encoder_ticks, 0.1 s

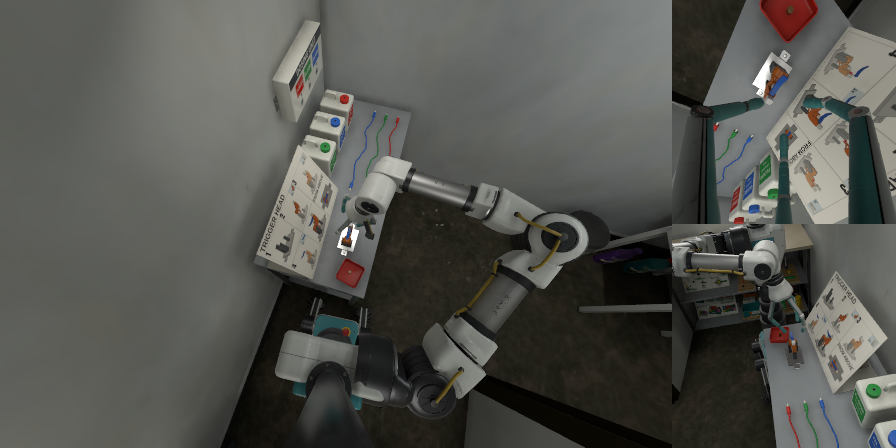R joints 122 32 -105 111 -74 68 166, 465 35 184, 11 22 -97, -1 98 22, 68, tips 0 -41 200, 35 20 200, -35 20 200. Torso joints 250. Camera 146 7 988, 35 8 -93, 20 -98 0
3440,2407,852,3311,1207,2816,3939,68,0,-41,200,35,20,200,-35,20,200,250

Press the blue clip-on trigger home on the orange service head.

3423,2521,878,3396,1158,2720,3936,98,0,-57,200,50,29,200,-50,29,200,250
